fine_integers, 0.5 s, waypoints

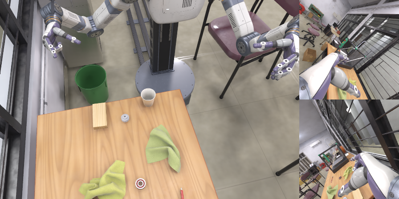R 349 -519 1042, 75 62 -24, 66 -72 19, 72, tips 15 -12 123, 16 105 124, 6 44 79, -10 40 71, -22 39 65. L 636 122 1143, 4 -99 -10, -100 -3 -7, 96, tips 15 12 123, 21 -106 124, 4 -106 125, -13 -107 122, -28 -104 102. Base. Camera 1059 -343 1712, -52 11 -85, 21 98 -1
34945,-51854,104242,-20436,-9808,-17137,7164,1512,-1220,12302,1565,10493,12402,592,4397,7876,-1020,3953,7098,-2176,3868,6519,63552,12210,114348,12758,-13191,12368,9600,1501,1198,12309,2112,-10564,12424,397,-10618,12530,-1257,-10691,12154,-2815,-10437,10222,0,0,0

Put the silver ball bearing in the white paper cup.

38030,-50722,103030,-20432,-9813,-17137,4729,1519,577,12461,1562,8652,12567,592,4397,7476,-1020,4053,6598,-2076,3868,5919,63551,12207,114350,12759,-13190,12369,9600,1501,1195,12310,2112,-10563,12425,397,-10616,12531,-1257,-10692,12153,-2815,-10436,10223,-15,0,0
